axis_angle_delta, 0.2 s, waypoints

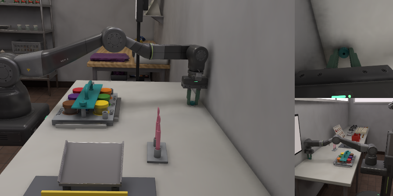R 833 105 874, 0 0 -100, -100 -1 0, 26. Base. Camera 558 -970 1268, 6 94 -33, 100 -5 4

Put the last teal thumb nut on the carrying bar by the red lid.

position: 0.1 0.0 0.1; rotation: 0.36 -0.93 0.01 0.1; gripper: 2.2
base: 0.0 0.0 0.0
